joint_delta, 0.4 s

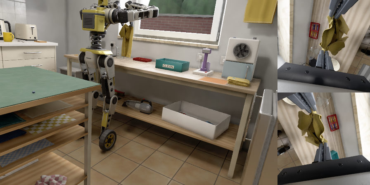R joints 104 31 -78 119 80 -94 0, 423 -54 1181, 50 11 -86, 87 -8 49, 3. L joints 106 31 -80 118 81 -95 -4, 425 61 1181, 50 -6 -86, -87 0 -50, 3. Torso joints 478. Base. Camera -1413 -1326 1121, 82 50 -28, 54 -84 8

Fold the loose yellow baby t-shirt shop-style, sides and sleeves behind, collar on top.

R498505501504494507485498 L503495500500502492517497 B500500500
